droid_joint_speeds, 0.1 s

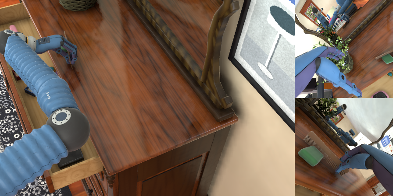R joints 108 -9 -97 93 -147 108 -78, 698 315 31, 52 -16 -84, 83 -12 54, 2, tips 15 27 144, 23 44 142, 6 45 140, -11 45 138. L joints 79 61 -20 101 68 -108 20, 677 565 250, 0 0 -100, -100 0 0, 116, tips 15 27 139, 23 -111 142, 6 -111 142, -11 -112 137. Torso joints 221. Camera 440 -726 1058, 32 56 -77, 89 -46 4

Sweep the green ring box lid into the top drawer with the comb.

[-0.02, -0.07, 0.02, 0.13, 0.03, 0.18, 0.09, 1.00, 0.000, 0.000, 0.000, 0.000, 0.000, 0.000, 0.000, 0.000, 0.000, 0.008, -0.007, -0.010, -0.03, 0.01, 0.00, 0.01, 0.00, 0.02, 0.00, 0.00, 0.000, 0.000, 0.000, 0.000, 0.000, 0.000, 0.000, 0.000, 0.000, 0.000, 0.000, 0.000, 0.009]
